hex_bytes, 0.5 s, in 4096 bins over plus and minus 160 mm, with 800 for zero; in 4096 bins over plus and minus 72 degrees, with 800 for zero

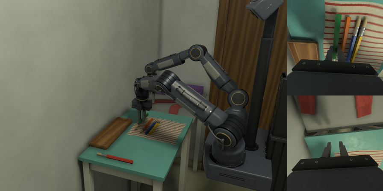R 55 669 1647, 0 100 0, 93 0 -38, 26. L -1 701 1436, 0 100 0, 93 0 -37, 14. Base. Camera 744, 1 36 93, 100 -1 0

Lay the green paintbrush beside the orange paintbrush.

800800800800800800C3A7F887C950800800800E8C800800800
